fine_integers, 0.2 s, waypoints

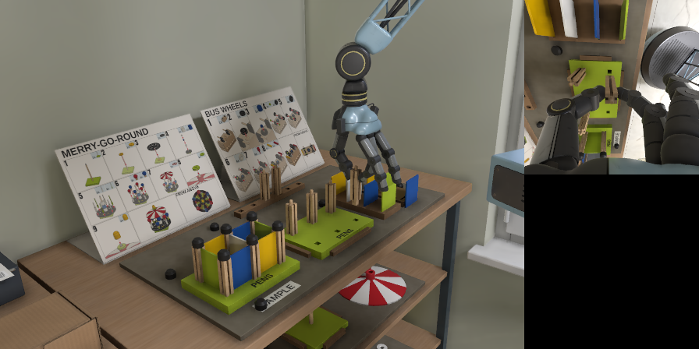R 626 177 163, -4 -2 -100, -93 -38 5, 12, tips 0 -20 174, 30 94 177, 0 15 177, -30 95 177. Camera -377 849 627, 86 -36 -36, -40 -91 -5
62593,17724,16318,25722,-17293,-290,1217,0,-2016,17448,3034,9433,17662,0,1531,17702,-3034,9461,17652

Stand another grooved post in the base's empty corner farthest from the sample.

62333,17573,14016,25780,-17180,-268,0,0,1153,15787,3034,9498,17598,0,-3120,14610,-3034,9499,17647
